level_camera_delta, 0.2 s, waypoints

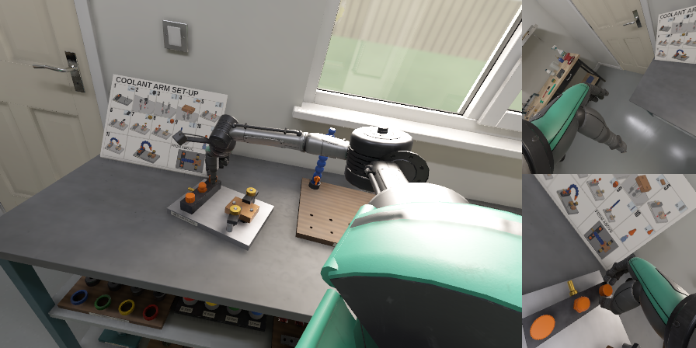R -94 418 615, 1 100 0, -26 0 97, 31, tips 15 24 125, 24 69 125, 6 70 126, -10 39 64, -22 40 58. L -357 0 225, 0 100 0, 80 0 -60, 96, tips 15 12 123, 21 -106 124, 4 -106 125, -13 -107 122, -28 -104 102. Base. Head -53 26. Camera 488, 8 53 84, 99 -14 0

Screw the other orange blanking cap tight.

R502500500499417501501t499500500i500500500m500500500r500501501l501499502 L499501500500500500500 B500500500
